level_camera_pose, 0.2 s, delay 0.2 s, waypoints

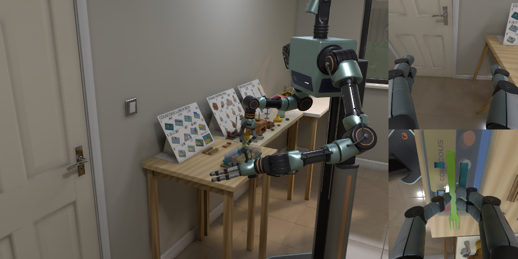R 293 689 1935, -7 100 4, -88 -8 47, 6, tips 0 -12 145, 12 11 146, -12 11 146. L 108 579 1297, -82 32 47, 51 4 86, 126, tips 0 75 145, 12 -74 147, -12 -74 147. Base. Camera 1661, 0 30 95, 100 1 0
R573672734493600504412492547006t500500500i500500500m500500500 L527645574418532547551504586126t500500500i500500500m500500500 B500500500

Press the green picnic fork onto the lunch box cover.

R576677726493600505416491553000t500525486i500482491m500482491
